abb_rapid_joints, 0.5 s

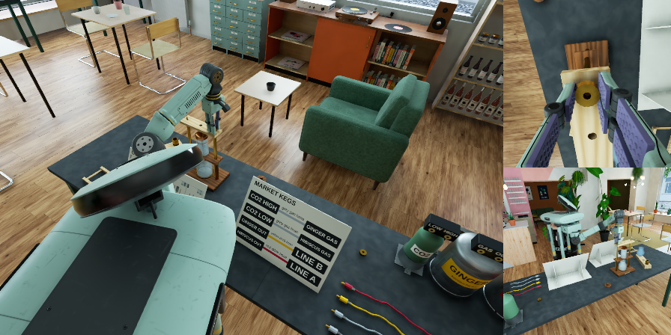R joints -42 115 72 67 72 115 84, 774 46 349, 0 0 -100, -89 45 0, 25. Torso joints 611. Base. Camera -182 -269 1073, 71 10 -69, 19 -98 5
MoveAbsJ [-42.3,115.0,71.7,66.9,72.2,115.3,83.8], vmax, fine, tool0;
g_MoveTo 25.0;
Set_torso [610.8];
Set_base [0.0,0.0,0.0];

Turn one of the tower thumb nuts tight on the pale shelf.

MoveAbsJ [-42.1,114.6,71.1,66.6,72.8,115.8,144.6], vmax, fine, tool0;
g_MoveTo 13.2;
Set_torso [609.6];
Set_base [-0.2,-0.1,0.0];
